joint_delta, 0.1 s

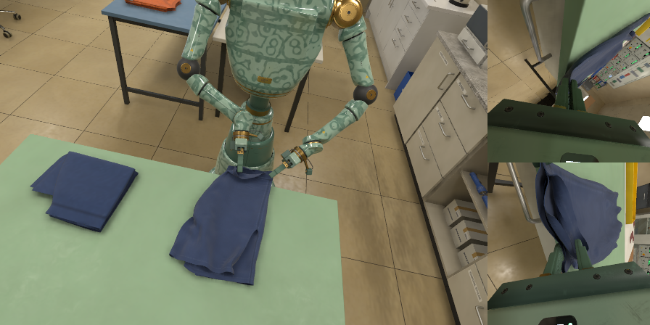R joints 34 17 -89 81 -3 -66 26, 436 -25 836, 76 16 -63, 64 1 77, 24. L joints 27 37 -76 79 46 6 111, 428 109 835, 56 -67 -49, 64 -2 77, 4. Torso joints 475. Base. Camera 1238 -22 1756, -68 1 -74, -15 98 14

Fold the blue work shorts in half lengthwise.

R492510506532506475496500 L500500500500500501499496 B500500500
